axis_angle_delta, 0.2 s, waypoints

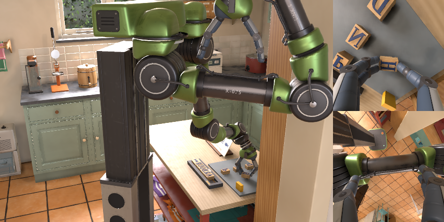R 264 -214 1634, 0 0 -100, 100 0 0, 126, tips 0 -75 146, 12 74 147, -12 74 147. L 302 593 864, -2 1 -100, 96 -29 -2, 36, tips 0 26 144, 12 -27 146, -12 -27 146. Base. Camera 342 -1083 1791, -26 91 -33, 96 27 -1

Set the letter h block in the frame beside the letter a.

right position: 0.0 0.0 0.0
left position: -2.7 -1.4 1.9; rotation: -0.01 0.01 1.00 7.5; gripper: 2.1; thumb: 0.0 -1.8 -0.6; index: 0.0 1.8 -0.5; middle: 0.0 1.9 -0.6
base: 0.0 0.0 0.0
